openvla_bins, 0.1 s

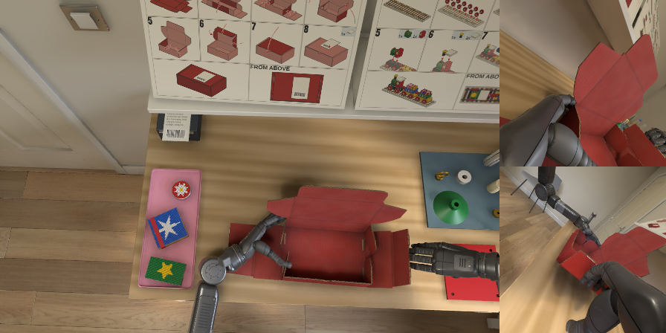R 451 254 1063, -25 17 95, -96 -20 -21, 64, tips 15 7 125, 21 87 126, 4 87 125, -12 87 122, -27 88 110. L 109 194 1099, 99 15 5, -12 94 -31, 96, tips 30 21 118, 21 -115 119, 4 -114 120, -12 -109 121, -28 -107 100. Base. Camera 1163, -1 -33 -94

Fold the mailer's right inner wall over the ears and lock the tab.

117 126 123 129 127 127 173 128 128 128 128 128 128 128 128 128 128 128 128 128 128 128 128 128 128 128 129 127 255 128 128 128 128 128 128 128 129 129 128 129 128 128 130 129 128 128 128
